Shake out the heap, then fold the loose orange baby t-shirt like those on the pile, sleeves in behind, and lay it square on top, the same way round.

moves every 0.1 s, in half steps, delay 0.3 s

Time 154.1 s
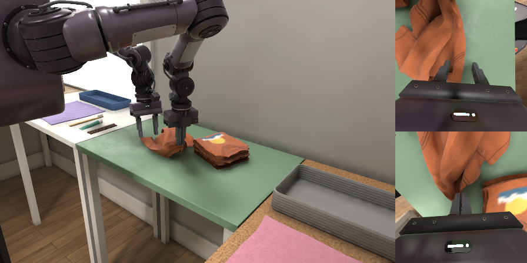C522 R490611483495600508586500550002e506502415 L459611501508599489415500447050e387512524

R496496499518494510500 L504528488
R497498499514496510500e510526463 L502528493
R498498501508498506500 L497516499
L498504501
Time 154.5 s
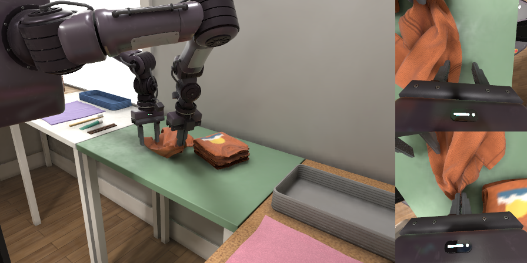C522 R490610483486596523584499554002e510505403 L461617495504600494417500445050e394516520

hold
hold
hold
hold
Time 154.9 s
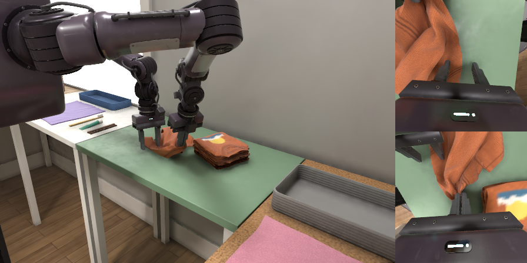C522 R490610483483595526584500555002e511508400 L461619495504600494417500445050e394517520

L497500499
L497504499
L497508499
L496510499
L496508501e507500495
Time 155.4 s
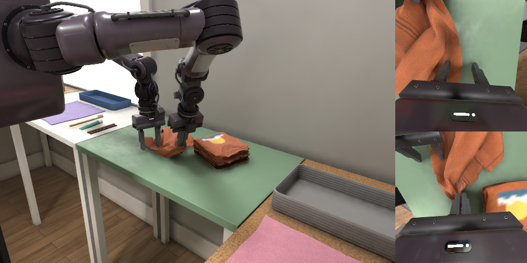C522 R490610483483595526584500554002e511508400 L461620495504600494417500445050e395517519

L498508501
L498508501
L496510499
L496510499
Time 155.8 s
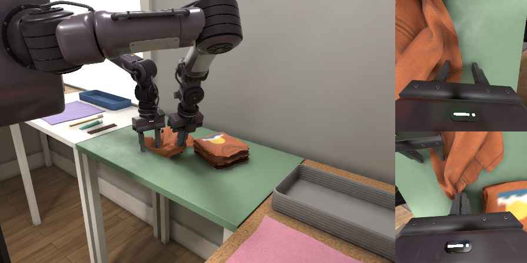C522 R490610483483595526584500554002e511507400 L461622495504600494417500445050e395518519

L498498501
hold
hold
L496500499
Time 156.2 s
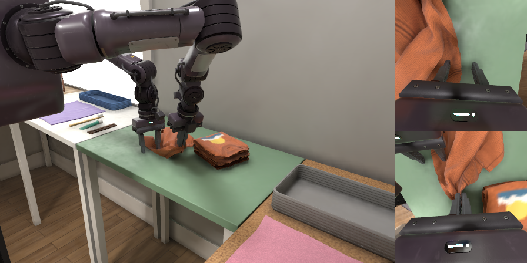C522 R490610483484595526584500554002e511507400 L461622495504600494417501445050e395518519

hold
hold
L496500499500500500493
hold
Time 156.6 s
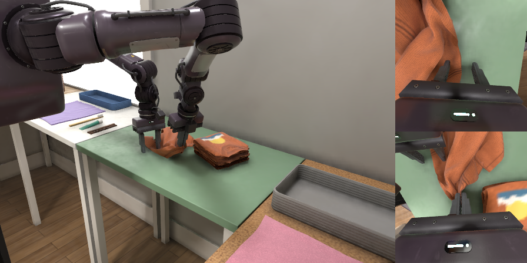C522 R490610483483595526584500554002e511507400 L461622495504600494417500445050e395518519

L496500499501498502500
hold
L497500499500500500500
hold
L496502499500500500493
hold
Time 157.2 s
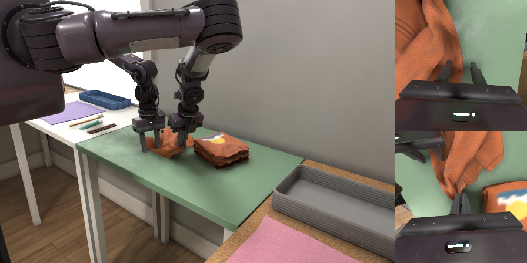C522 R490610483483595526584500554002e511507400 L461622495504600495417500444043e396518519

L495500498498500501492
hold
L496502499500500500490
L496502499500500500493
